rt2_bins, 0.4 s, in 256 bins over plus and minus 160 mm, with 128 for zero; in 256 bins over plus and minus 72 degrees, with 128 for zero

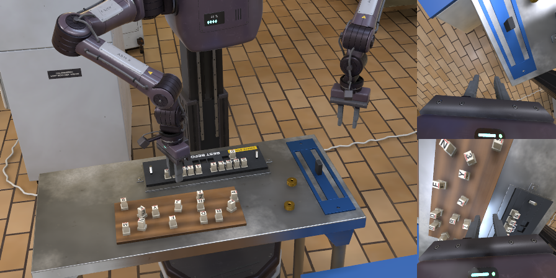R 397 -266 83, 0 0 -100, -97 -24 0, 28. L 405 296 120, 0 0 -100, -68 -73 0, 34. Base. Camera 1735 -615 1118, -79 27 -55, 35 94 -4

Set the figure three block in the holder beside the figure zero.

0 160 54 125 128 129 146 190 128 128 128 128 128 128 176 128 128 128
